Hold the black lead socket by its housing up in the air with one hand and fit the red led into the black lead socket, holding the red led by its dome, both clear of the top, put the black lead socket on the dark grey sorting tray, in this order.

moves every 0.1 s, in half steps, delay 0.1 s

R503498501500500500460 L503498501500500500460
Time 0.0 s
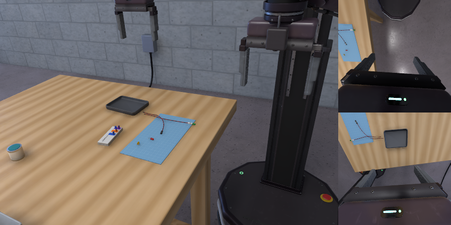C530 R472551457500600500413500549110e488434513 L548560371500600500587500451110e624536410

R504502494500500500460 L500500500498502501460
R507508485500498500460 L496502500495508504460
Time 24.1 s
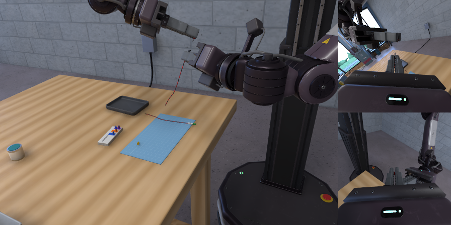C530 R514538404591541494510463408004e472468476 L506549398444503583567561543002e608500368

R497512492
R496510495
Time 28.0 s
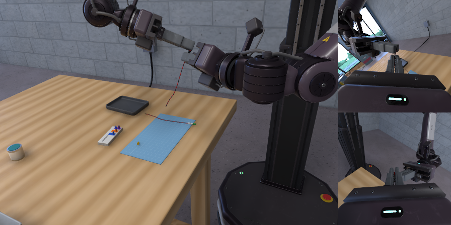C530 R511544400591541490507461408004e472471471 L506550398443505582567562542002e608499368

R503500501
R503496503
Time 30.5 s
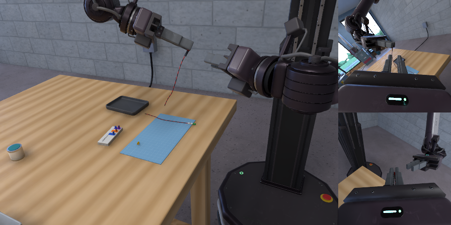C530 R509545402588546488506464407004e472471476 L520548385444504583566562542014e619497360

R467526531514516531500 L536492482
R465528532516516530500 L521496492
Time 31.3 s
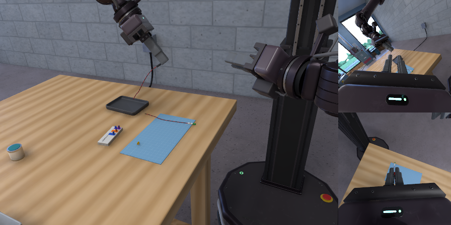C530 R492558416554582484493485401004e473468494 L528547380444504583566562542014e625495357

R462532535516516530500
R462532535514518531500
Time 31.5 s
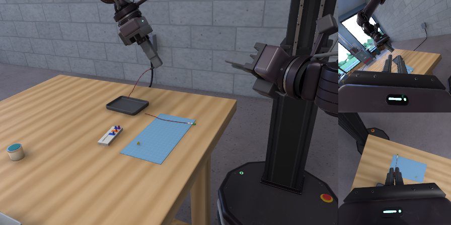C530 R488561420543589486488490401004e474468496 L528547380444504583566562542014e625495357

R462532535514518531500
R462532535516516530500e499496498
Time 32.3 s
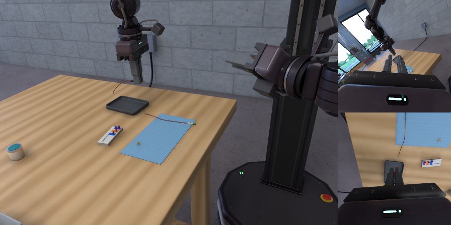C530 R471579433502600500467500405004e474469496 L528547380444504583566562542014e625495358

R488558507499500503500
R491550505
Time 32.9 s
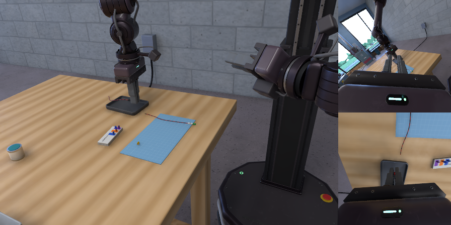C530 R467595435501600500467500406004e473474490 L528547380444504583566562542014e625495357

hold
hold
hold
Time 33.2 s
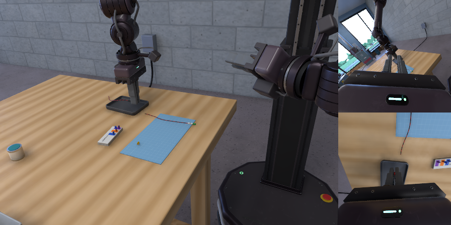C530 R467595435500600500467500406004e473474490 L528547380444504583566562542014e625495357

R502498499
hold
hold
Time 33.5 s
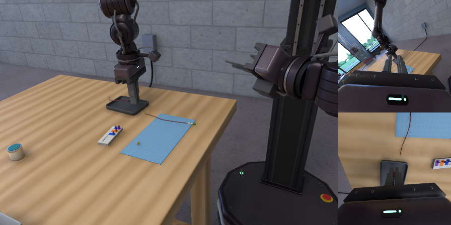C530 R466595435501600500467500406004e473474490 L528547380444504583566562542014e625495357

hold
R501500502
R501504502
R501510502
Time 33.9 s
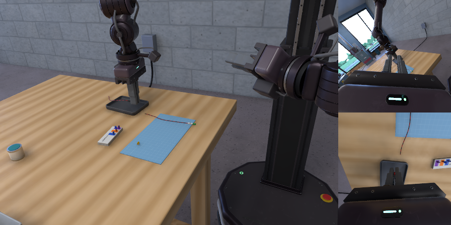C530 R466595435500600500467500406004e473474490 L528547380444504583566562542014e625495357

R499512503
R497514503
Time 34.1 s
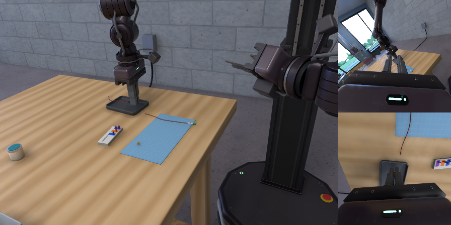C530 R466596435500600500467500406004e473474489 L528547380444504583566562542014e625495357

R499512503
R501506502
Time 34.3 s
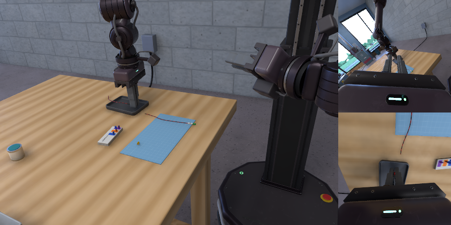C530 R466598435501600500467500406004e473475488 L528547380444504583566562542014e625495357

R501502502
hold
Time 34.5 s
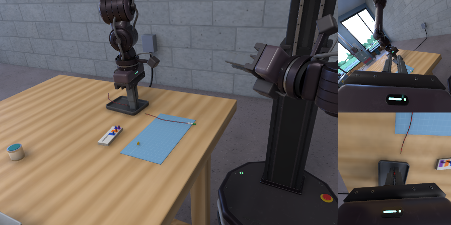C530 R465599435501600500467500406004e473476488 L528547380444504583566562542014e625495357

hold
hold
R503498501501502502510
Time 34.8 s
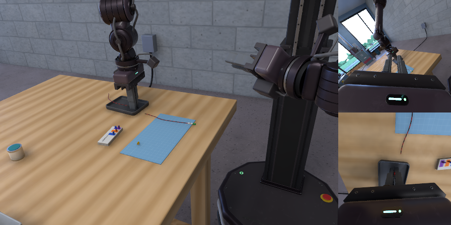C530 R465599436501600500467500406004e473476488 L528547380444504583566562542014e625495357

R503498501500502500508
R504498500500500500500
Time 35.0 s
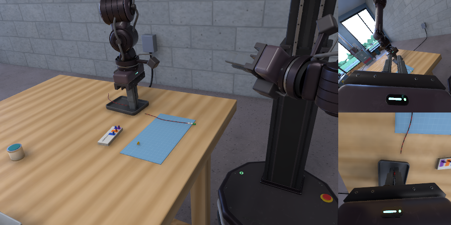C530 R465599436500600500466500406004e473476488 L528547380444504583566562542014e625495357

R503498501
hold
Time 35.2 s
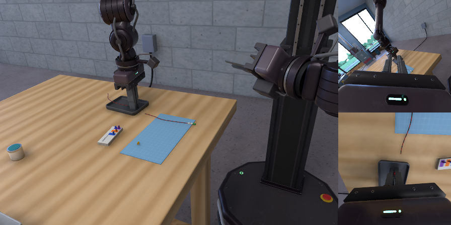C530 R465599436500600500466500406005e473476488 L528547380444504583566562542014e625495357

hold
R503494501
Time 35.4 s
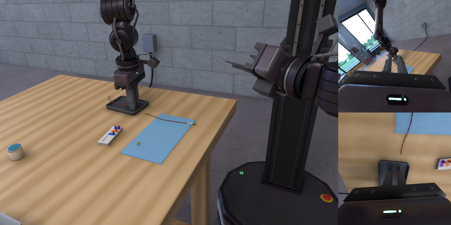C530 R465599436500600500466500406012e473476488 L528547380444504583566562542014e625495357

R503488501
R502480499
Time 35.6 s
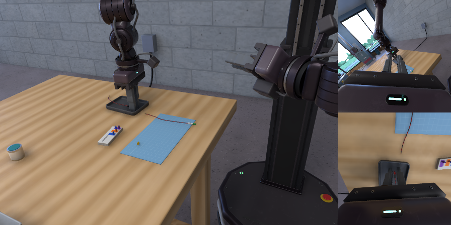C530 R465599436500600500466500406012e473476488 L528547380444504583566562542014e625495357

R502468499
R499454509
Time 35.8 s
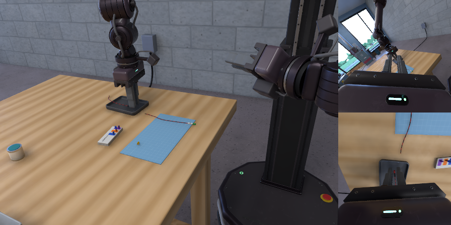C530 R465596436500600500466500406012e473475489 L528547380444504583566562542014e625495357

R498442522
R494432534
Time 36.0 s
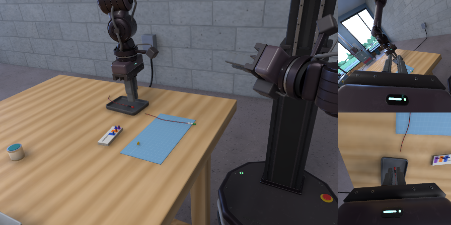C530 R465592436500600500466500406012e473473492 L528547380444504583566562542014e625495357

R491422544
R491430544
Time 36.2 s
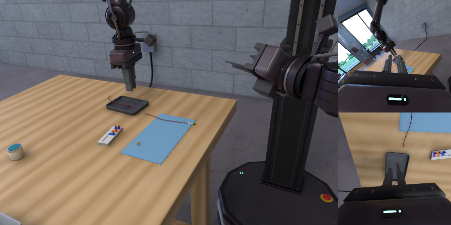C530 R464583441500600500466500406012e475470499 L528547380444504583566562542014e625495357

R494448534
R497468520
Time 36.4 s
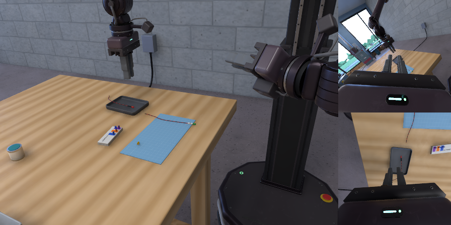C530 R462576446500600500466500406012e477468507 L528546380444504583566562542014e625495357

hold
R503496501
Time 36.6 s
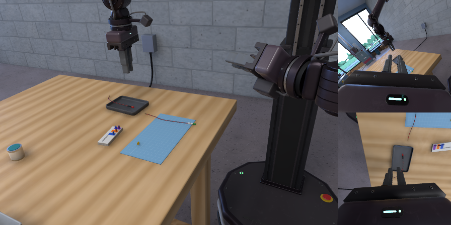C530 R462573447500600500466500406012e479468510 L528546380444504583566562542014e625495358

hold
hold
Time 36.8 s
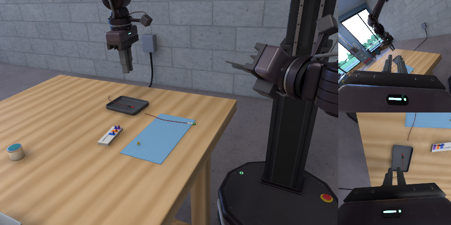C530 R462573447500600500467500406012e479468510 L528547380444504583566562542014e625495358

hold
R503498501
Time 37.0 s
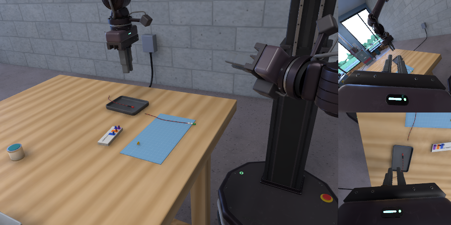C530 R462573447500600500466500406012e479468510 L528547380444504583566562542014e625495358

hold
hold
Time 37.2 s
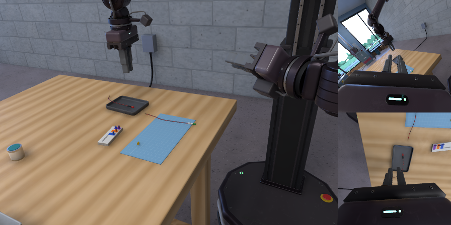C530 R462573447500600500466500406012e479468510 L528547380444504583566562542014e625495358

hold
hold
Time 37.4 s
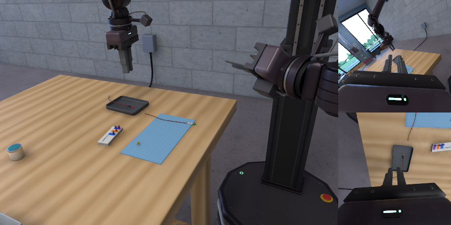C530 R462573447500600500466500406012e479468510 L528547380444504583566562542014e625495358

hold
hold
